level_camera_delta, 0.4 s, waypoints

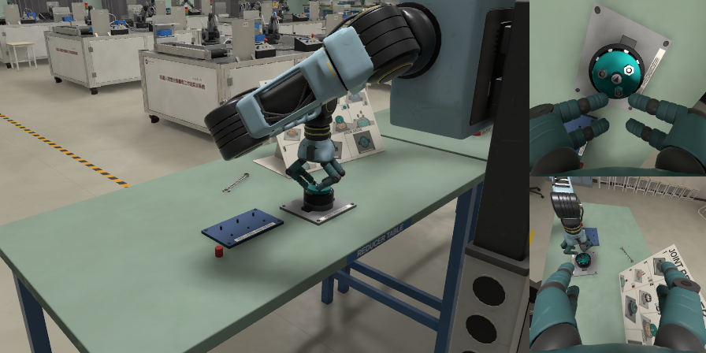R 260 180 1315, -76 57 -31, -51 -21 84, 112, tips 19 -66 131, 19 66 131, -19 66 131, -19 -66 131. L 119 459 1062, 0 100 1, 91 1 -42, 20, tips 19 19 109, 19 -18 109, -19 -18 109, -19 18 109. Base. Camera 525, 0 37 93, 100 1 0

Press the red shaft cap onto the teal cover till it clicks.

R499500498500500500500r500500500 L394474394525467514506t500503500i500496500m500496500r500504500 B500500500
